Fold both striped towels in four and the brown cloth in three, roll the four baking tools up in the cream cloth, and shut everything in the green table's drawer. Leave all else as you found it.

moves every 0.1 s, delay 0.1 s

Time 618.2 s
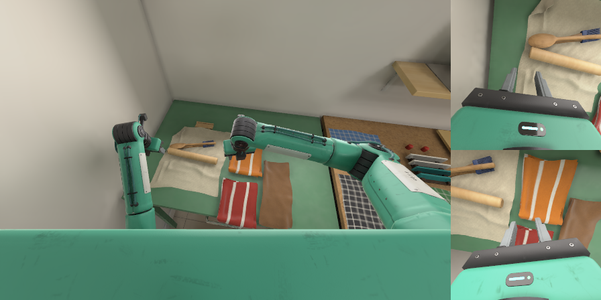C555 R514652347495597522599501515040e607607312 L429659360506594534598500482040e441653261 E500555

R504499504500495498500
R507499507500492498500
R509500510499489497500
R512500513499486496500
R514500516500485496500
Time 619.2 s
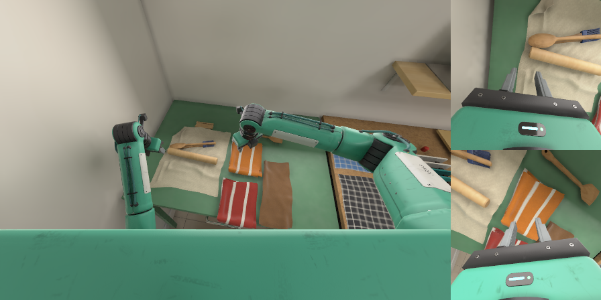C555 R525652360499598519584491553040e612598314 L429659360506594534598500482040e441653261 E500555

R515501521500484496500e503487505
R516500521500484496500
R517500522499484495500
R517501522499484495500
R516502523499484496500
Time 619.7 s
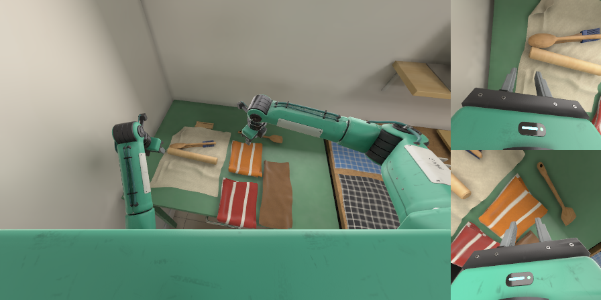C555 R534653373502599517561485578040e614591317 L429659360506594534598500482040e441653261 E500555

R517505523499484497500
R517509523498484497500
R516514522498485498500
R515517522498486499500
R513519520498487499500
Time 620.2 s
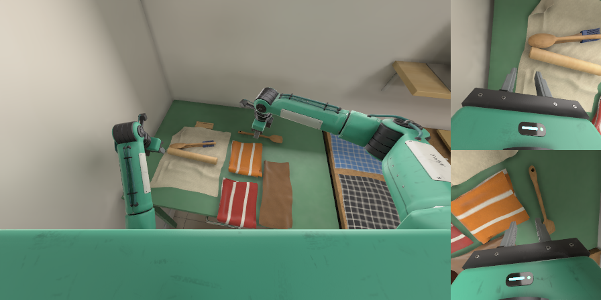C555 R542658384503599515538486591040e613589318 L429659360506594534598500482040e441653261 E500555

R513520520498488498500
R512518517498489498500
R510515514499491499500
R507511510500494500500
R505508507500495500500
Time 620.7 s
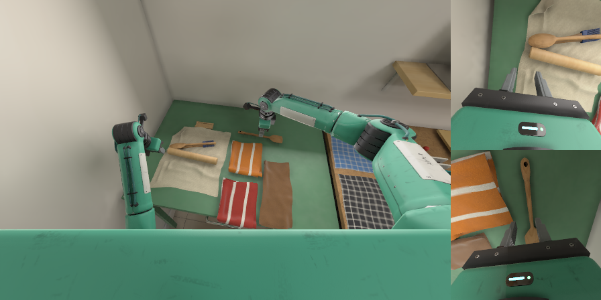C555 R549668395502599511517489598040e608591320 L429659360506594534598500482040e441653261 E500555

R503503503
hold
hold
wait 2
R499499500
hold
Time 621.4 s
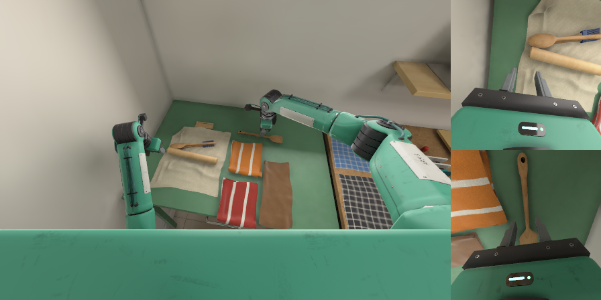C555 R550670397502599511513489599040e607592320 L429659360506594534598500482040e441653261 E500555

hold
hold
R500501499499500500490
R500503500
R499506500499500500500
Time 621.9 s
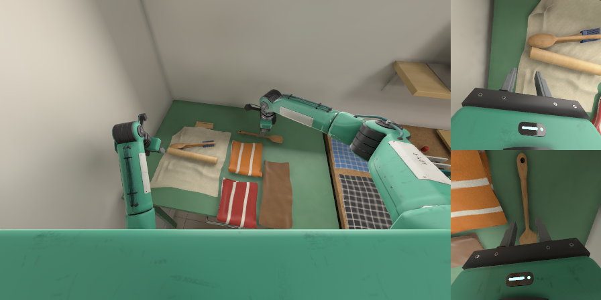C555 R550671397501600510513490599040e606592320 L429659360506594534598500482040e441653261 E500555

R500508500498500500500
R500510500497500500500
R500511500497500500500e488503504
R500511500498500500500e489503503
R501509500498500500500e490504502
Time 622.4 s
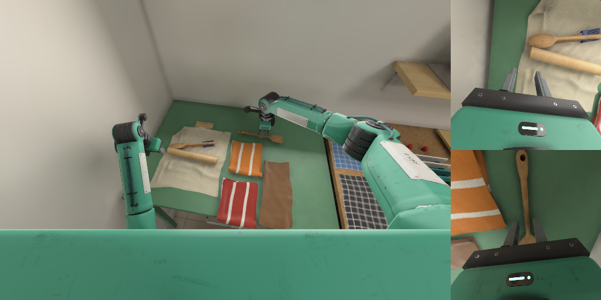C555 R550676398502600505513495599030e602594321 L429659360506594534598500482040e441653261 E500555

R500506499e491504502
R500504499499500500500
R500502500
hold
hold
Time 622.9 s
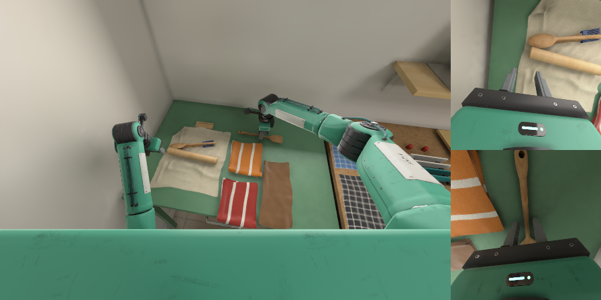C555 R550679398501600503513497599030e599596322 L429659360506594534598500482040e441653261 E500555

hold
R500499499
R500501498
R500503498500501501500
R500503498
R501503499
R500503499
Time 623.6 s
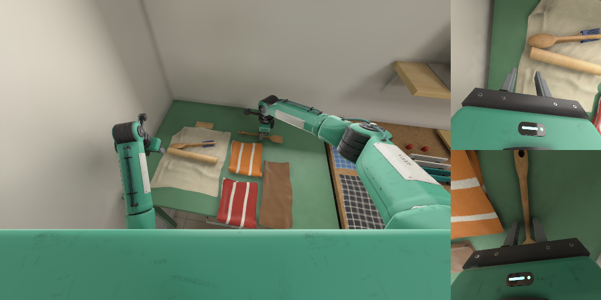C555 R550681398500600503514497599030e599596321 L429659360506594534598500482040e441653261 E500555

R500502499
R500499499
hold
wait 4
R499499499500500500494
hold
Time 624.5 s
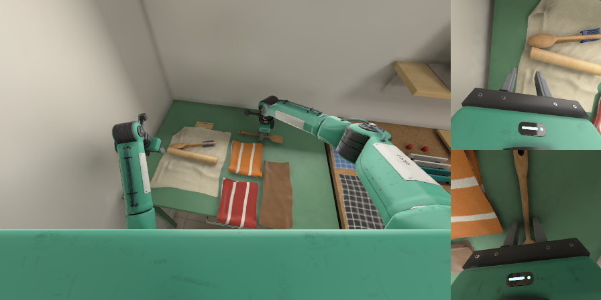C555 R551681398500600503514497599030e599597321 L429659360506594534598500482040e441653261 E500555

R499498499501500500494
R500498499
R500499499500500500494
hold
R500499499500500500495
